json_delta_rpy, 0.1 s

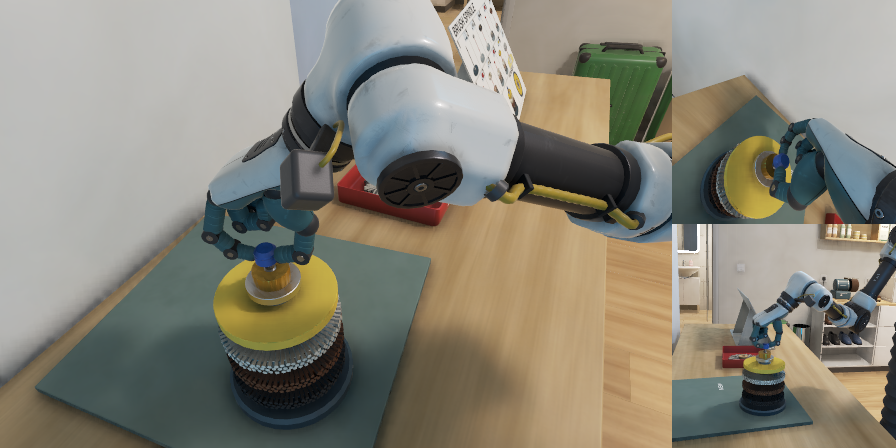R 522 -405 976, 2 -8 -100, 85 -52 6, 9, tips 19 28 108, 24 58 110, 7 45 63, -10 43 56, -22 42 51. Base. Camera 513 -91 1250, -15 -77 -62, -97 24 -6

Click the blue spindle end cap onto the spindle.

{"arm": {"position": {"x": -1.2, "y": -0.4, "z": -3.1}, "grip": 0.00}}
